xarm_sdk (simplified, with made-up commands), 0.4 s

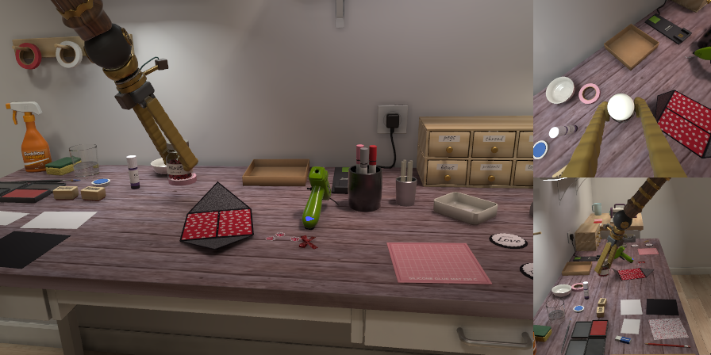R 805 449 108, 45 8 -89, 18 -98 0, 63. Camera 347 -629 422, 53 79 -31, 82 -57 -5
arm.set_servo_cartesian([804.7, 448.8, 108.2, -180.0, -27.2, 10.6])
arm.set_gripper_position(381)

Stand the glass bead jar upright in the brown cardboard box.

arm.set_servo_cartesian([907.0, 444.3, 113.9, -180.2, -28.0, 11.5])
arm.set_gripper_position(302)
